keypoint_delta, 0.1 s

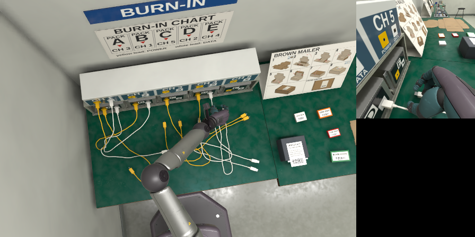R 204 1487 345, -7 79 61, 100 4 6, 14, tips 14 27 124, 15 67 125, 6 44 71, -10 40 64, -21 39 58. Base. Camera 1581, 0 98 19, 100 0 0

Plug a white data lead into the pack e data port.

R538518455504498504495496506t500499500i500500500m500500502r500500501l500500502 B500500500
